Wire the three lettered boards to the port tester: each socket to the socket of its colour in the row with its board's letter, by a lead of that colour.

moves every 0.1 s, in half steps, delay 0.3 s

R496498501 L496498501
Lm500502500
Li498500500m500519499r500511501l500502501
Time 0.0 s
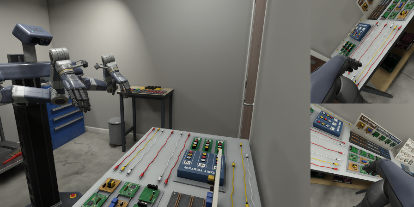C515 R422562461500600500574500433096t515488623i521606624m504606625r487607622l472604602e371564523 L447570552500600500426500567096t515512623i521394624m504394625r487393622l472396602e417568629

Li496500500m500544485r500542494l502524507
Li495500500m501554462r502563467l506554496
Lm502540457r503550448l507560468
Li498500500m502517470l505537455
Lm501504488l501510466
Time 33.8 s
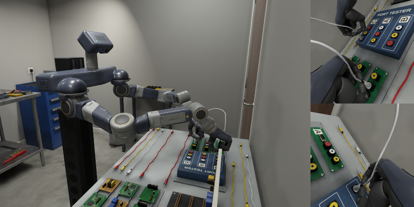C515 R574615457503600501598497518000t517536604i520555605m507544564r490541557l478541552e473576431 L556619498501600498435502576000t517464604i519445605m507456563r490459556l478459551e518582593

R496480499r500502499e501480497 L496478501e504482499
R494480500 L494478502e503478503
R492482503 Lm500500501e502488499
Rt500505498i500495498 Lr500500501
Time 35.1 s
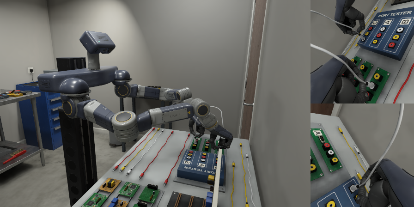C515 R574611456500600500598500518000t518538605i519553608m507544564r490542557l478541552e473573430 L556615499499600500435499576000t517463606i519448608m507456564r490458557l478459552e519578593

R420456478482512502500t500498500i499502500m500500503l500500502 L474456558516488490500l500500502
R399462485477514502500r500500502e450468450 L460462561521484486500r500500502e494454530
R390472495473516503500e452464455 L451472560522482486500e495448521
R387484500472518504500l501500501e458466466 L446484557524482485500
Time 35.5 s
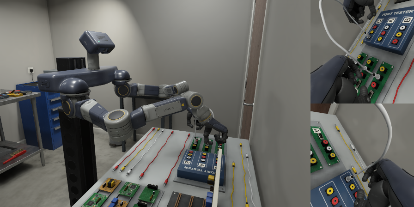C515 R565603451500600493599501514010t518530607i518565608m507544572r490540565l478540557e469569424 L554606507503600506432498573009t517470606i517435608m506457574r490460565l479461559e518574598

R387492500472518504500e466468476 L446492557524482485500
R387500498474518505500l500499501e467470480 L446498557522484486500
R387506498474518505500e471472483 L447504559522484486500
R388510495474516505500 L447508559522484486500
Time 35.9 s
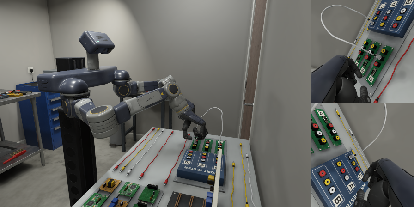C515 R541597449497596474600503501010t517529607i517565608m507543574r490540566l479540559e458562414 L544601521513596523423495563010t517471606i517435608m506457574r490460566l478461559e516564604

R387516494476516504500 L448510557521484486500
R389522493476516504500e482482492 L450514556519486489500e495458493
R391526492476514504500e483452500 L450520556519486489500e497448491
R391530492478514504500e489444506 L449524559519486489500e500460483
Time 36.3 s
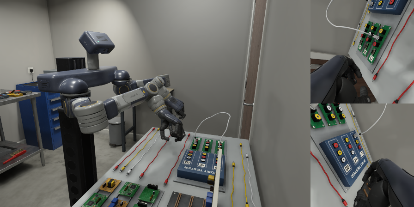C515 R517599448491590457599504488010t517529607i517565608m507543574r490540566l478539560e450557409 L533601535520589540415495553010t517471606i517435608m506457574r490460566l478461560e515557606

R391532492480514503500e501464508 L446528557517486490500e505476477
R394538495482512502500e516478515 L445532554516488490500e509478465
R396546501482512504500e538472529 L442538551514490491500e512466445
R398550507484510503500e562468548 L438546547513492493500e515462423
